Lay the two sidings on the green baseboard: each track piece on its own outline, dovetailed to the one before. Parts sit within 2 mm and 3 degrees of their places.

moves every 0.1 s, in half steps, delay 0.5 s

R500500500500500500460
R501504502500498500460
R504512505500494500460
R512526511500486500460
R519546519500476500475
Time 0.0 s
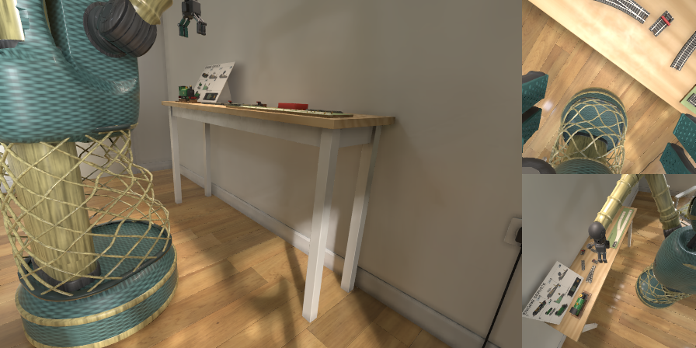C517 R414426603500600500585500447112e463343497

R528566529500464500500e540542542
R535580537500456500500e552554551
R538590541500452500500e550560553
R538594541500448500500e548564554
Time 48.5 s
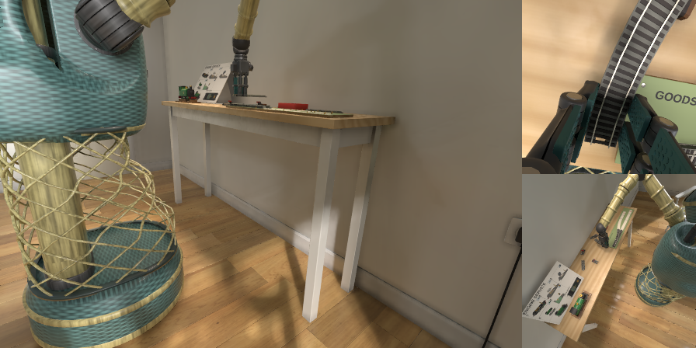C517 R479493578499600501550501413031e498374477

R568500401498552501500e493484416
R566500404497550499500e490488421
R563504407497548499500e489490430
R557508415497544499500e490492440
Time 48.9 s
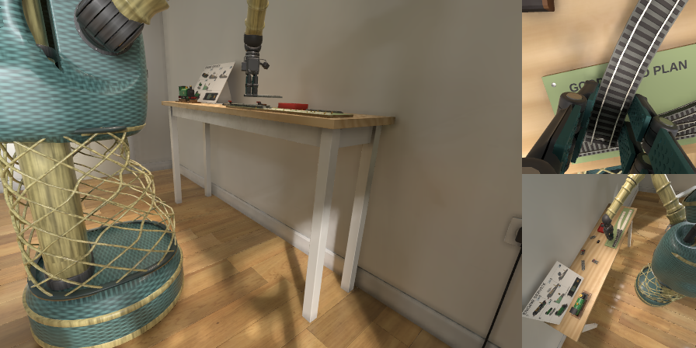C517 R496493554500600501507501400031e499367452

R544516434497536499500e494498460
R534522454499526498500
R519522475499514498500
R507518489
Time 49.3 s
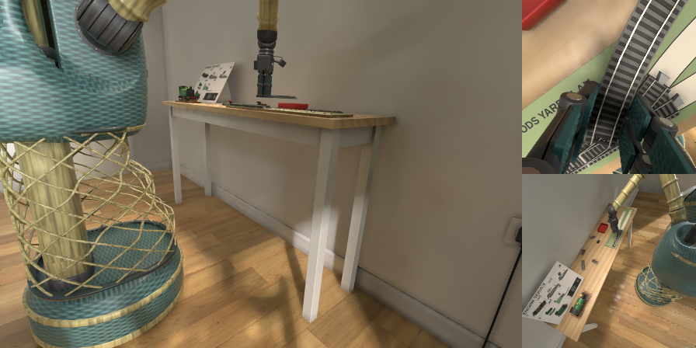C517 R511493533499600501468501405031e498365433

R501510497498502501500
hold
R500500500
hold
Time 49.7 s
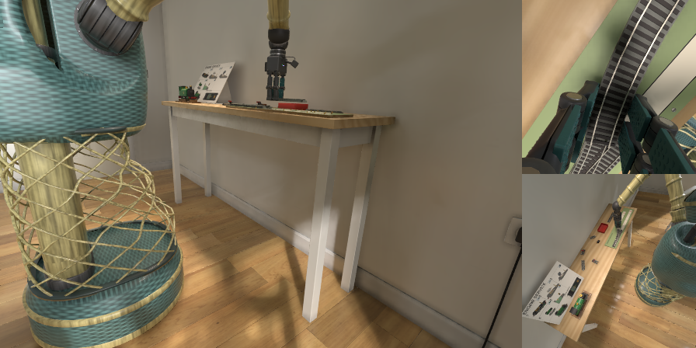C517 R519497520499600501447501415031e497365427

hold
hold
hold
R499498503
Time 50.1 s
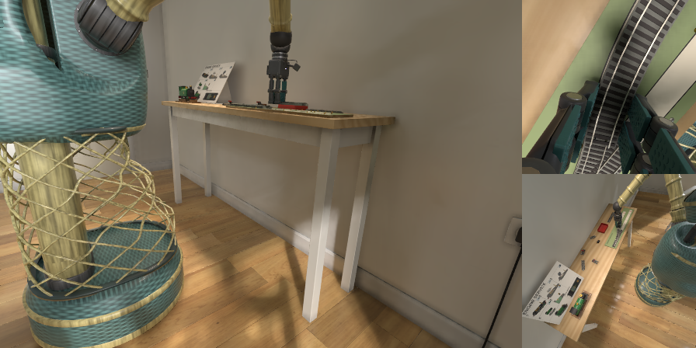C517 R521499518499600501445500417031e498366428

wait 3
R499504498501498497500
R499508498
R497512499
R496514501
R499510504
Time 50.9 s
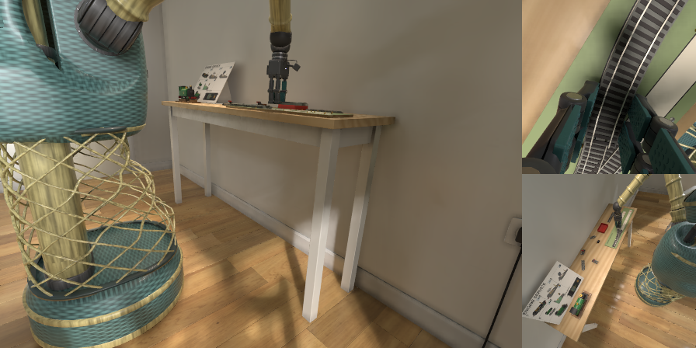C517 R520499519499600501445500417031e498366428

R499504504
R499504503
R499506498
R500506500e508506498
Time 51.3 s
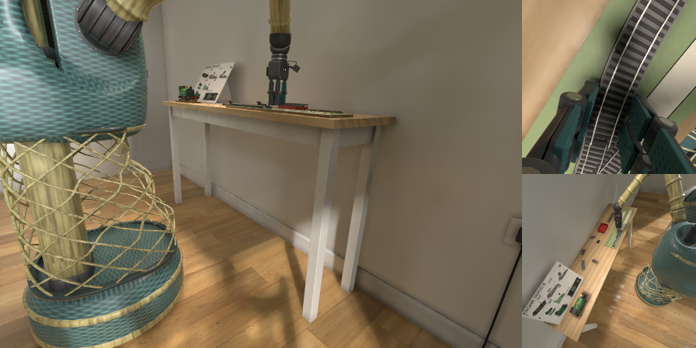C517 R520501518500600501446501416031e498366429

R499506503
hold
hold
R498500501500500500512
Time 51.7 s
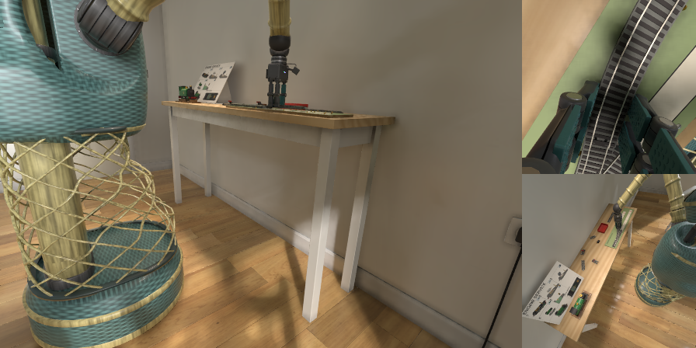C517 R520503519500600501446501416031e499366430

hold
hold
R500500500
R500498500
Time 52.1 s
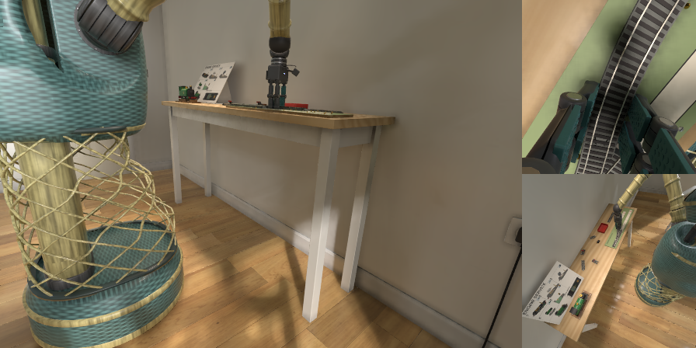C517 R520504519500600501446501416031e500367430

R500490500
R499480503500498500500
R501468510500492500500
R503462524500482500500
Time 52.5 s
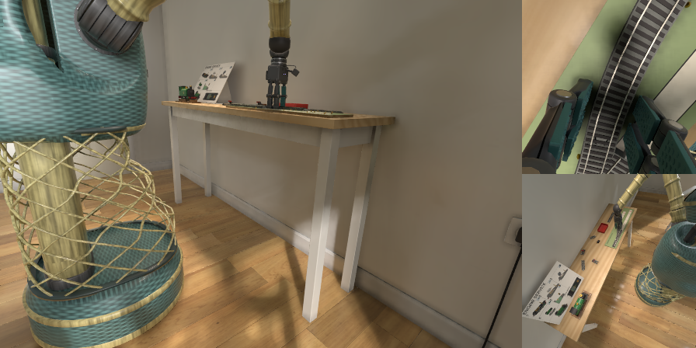C517 R520504519500600501446501416044e500367431

R507466548500462500500e513516508
R510476572500442500500e529532526
R515490594500426500500e539544551
R516496610500412500500e542552568
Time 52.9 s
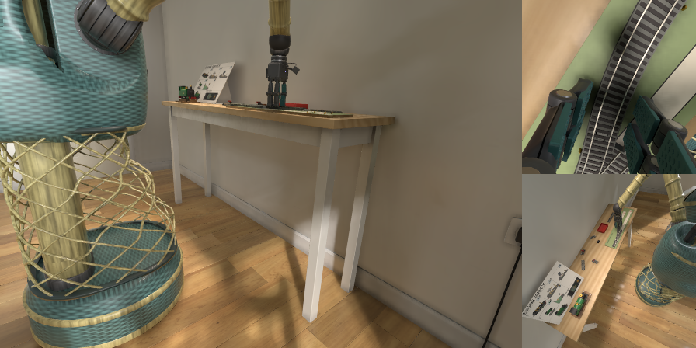C517 R520500520500600501448501415044e499366429

R516500617500406500500e541556577
R516502617502406499500e536558581
R516502617502406499500e532558582
R516500619502406499500e527560586
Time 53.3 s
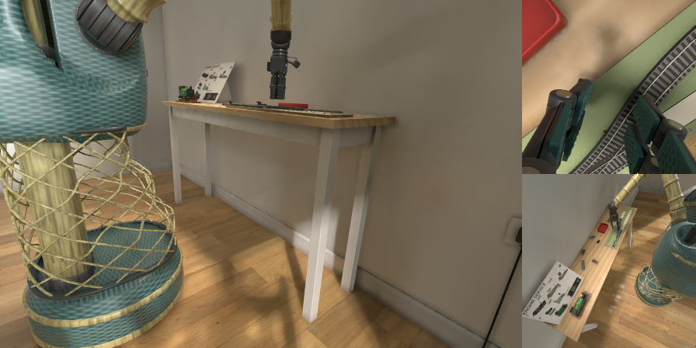C517 R522494532500600501479501402044e501369432

R518502616502408499500e519558586
R516502610502412499500e512556584
R513500596502422499500e507550575
R509500577502438499500e504540560
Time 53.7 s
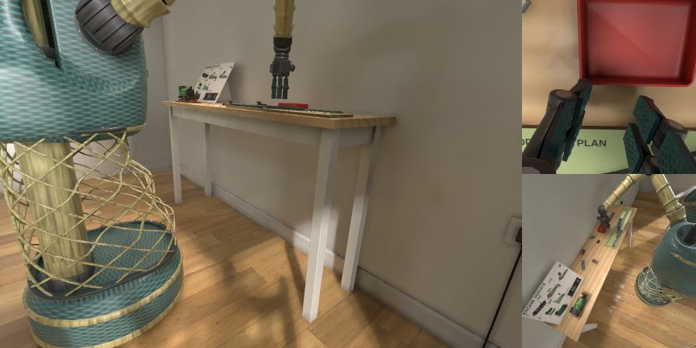C517 R526494560499600500556500417044e512384453

R505500551502458499500
R505502528502476499500
R500500515502490499500
hold
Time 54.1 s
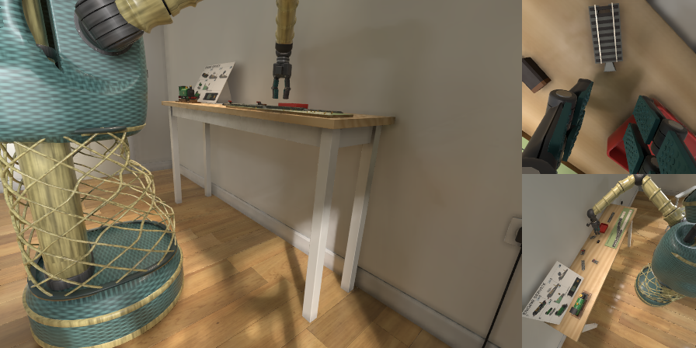C517 R529494582499600499593501462044e514394468

hold
R501500497
hold
hold
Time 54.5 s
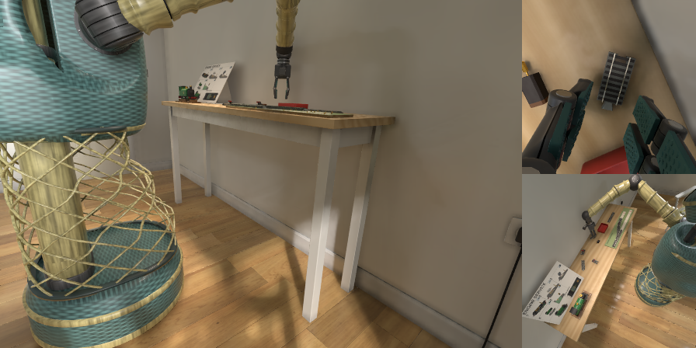C517 R530494592499600500600501490044e515401479

hold
R499500498
hold
hold
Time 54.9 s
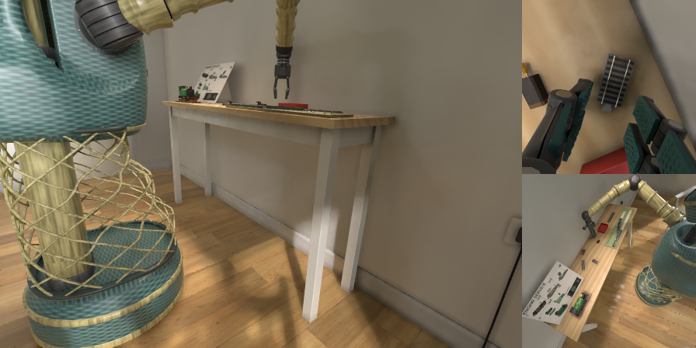C517 R530494592499600500599501490044e515401479

hold
R501512502500498500500
R501526502500496500500
R501538502499496498500
R500538500499496498500e506520505
R500534500
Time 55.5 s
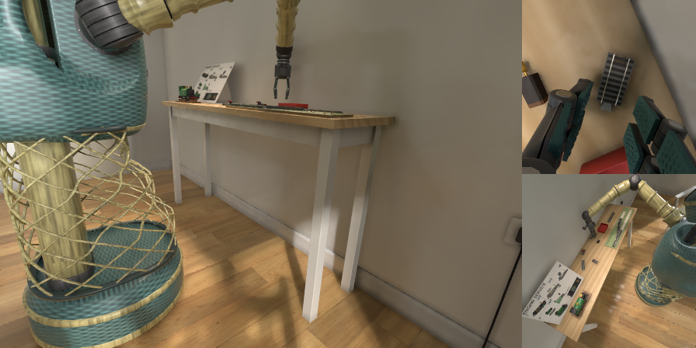C517 R530494591499600500599501490044e515401478

R500528500
R498516501
R498504501
hold
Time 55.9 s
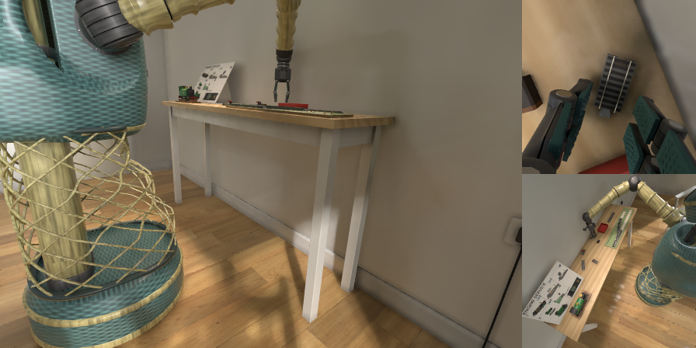C517 R531501592500600500600500492044e516404480

R500498500500500500460
R500500500500500500460
R498500501500500500461
hold
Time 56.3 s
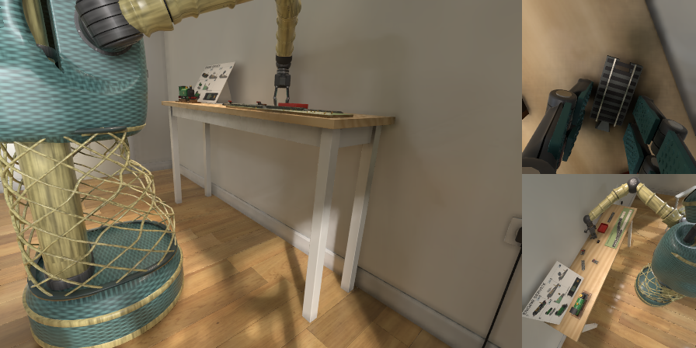C517 R531506592500600500600500493044e516406480

hold
R500500500
hold
hold
